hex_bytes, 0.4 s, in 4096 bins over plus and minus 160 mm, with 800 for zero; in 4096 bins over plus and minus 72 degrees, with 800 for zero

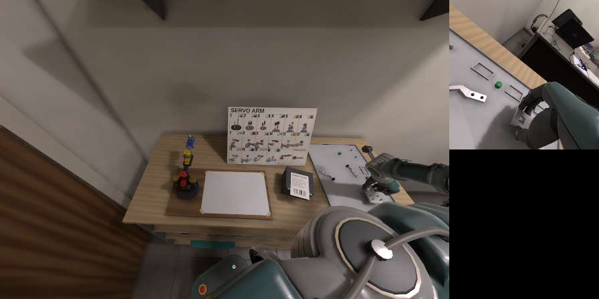R 660 639 304, 0 100 0, 100 0 -4, 27, tips 16 27 124, 23 68 125, 6 68 126, -10 40 58, -21 39 53. Base. Head -29 50. Camera 683, 0 77 64, 100 0 0

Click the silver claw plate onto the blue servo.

8097AF7BA8017FF7E3E077EC7FA8068008008008008008008008008007FA80E7F6800800800800800
